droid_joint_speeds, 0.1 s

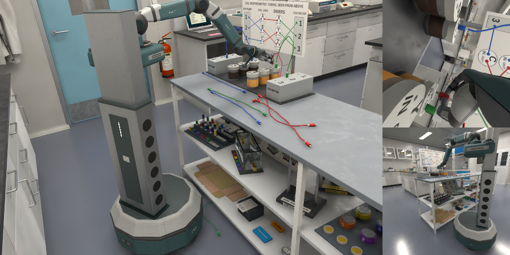R joints 32 74 70 -34 -71, 710 -443 931, 27 -85 -46, 96 29 4, 2, tips 19 34 106, 18 57 108, 6 45 62. Torso joints 762. Base. Camera -1040 -1136 1437, 71 55 -44, 58 -81 -8

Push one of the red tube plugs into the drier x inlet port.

[0.00, 0.00, 0.00, 0.00, 0.00, 1.00, 0.000, 0.000, 0.000, 0.000, 0.000, 0.000, 0.000, 0.000, 0.000, 0.000, 0.000, 0.000, 0.00]
